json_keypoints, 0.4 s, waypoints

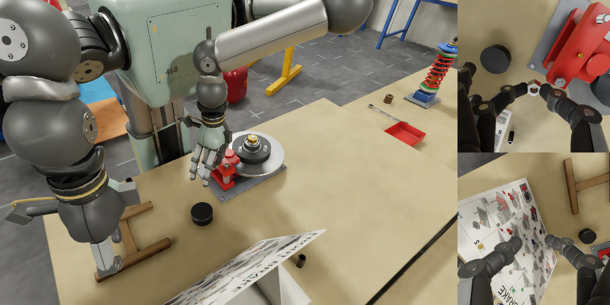R 413 -359 311, 0 0 -100, -91 42 0, 28, tips 0 -24 144, 23 103 129, 0 22 146, -23 102 129. L 248 -19 159, 1 2 -100, -24 97 1, 11, tips 0 16 144, 23 -78 145, 0 -13 146, -23 -77 145. Base. Camera 686 -373 707, -54 50 -67, 67 74 1
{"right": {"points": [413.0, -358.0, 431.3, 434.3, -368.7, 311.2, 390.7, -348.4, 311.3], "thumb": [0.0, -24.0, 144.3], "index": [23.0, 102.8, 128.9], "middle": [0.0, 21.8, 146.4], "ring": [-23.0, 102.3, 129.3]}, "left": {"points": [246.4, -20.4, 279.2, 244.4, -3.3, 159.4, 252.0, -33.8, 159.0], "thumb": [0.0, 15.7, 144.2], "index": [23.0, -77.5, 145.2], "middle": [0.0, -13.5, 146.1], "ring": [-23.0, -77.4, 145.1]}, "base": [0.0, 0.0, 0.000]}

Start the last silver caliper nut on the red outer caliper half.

{"right": {"points": [413.1, -357.7, 431.3, 434.6, -368.5, 311.3, 390.7, -348.1, 311.4], "thumb": [0.0, -24.8, 145.1], "middle": [0.0, 21.3, 146.4], "ring": [-23.0, 103.0, 129.4]}, "left": {"points": [237.7, -29.3, 282.0, 236.2, -18.3, 162.1, 241.1, -37.7, 161.9], "thumb": [0.0, 4.1, 139.4], "index": [23.0, -78.1, 144.8], "middle": [0.0, 4.5, 137.9], "ring": [-23.0, -78.3, 145.0]}, "base": [0.0, 0.1, 0.000]}
